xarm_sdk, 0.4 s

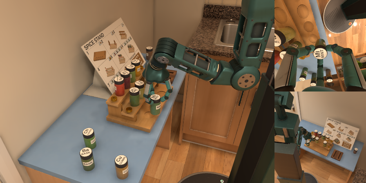R 340 -72 133, 0 0 -100, -37 93 0, 36, tips 0 -26 152, 23 13 152, -23 13 152. Base. Camera 382 666 680, 3 -82 -57, -100 -2 -3
arm.set_servo_cartesian([340.4, -71.7, 132.9, 179.8, 0.0, -158.5])
arm.set_gripper_position(210)
arm.move_thumb(0.0, -26.4, 152.1)
arm.move_index(22.8, 13.2, 152.3)
arm.move_middle(-23.3, 13.4, 151.9)
base.move(0.0, 0.0, 0.0)

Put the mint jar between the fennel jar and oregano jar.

arm.set_servo_cartesian([314.8, -164.3, 154.0, 180.2, -0.1, -168.6])
arm.set_gripper_position(126)
arm.move_thumb(0.0, -15.7, 148.1)
arm.move_index(9.0, 5.3, 146.3)
arm.move_middle(-10.4, 5.5, 146.0)
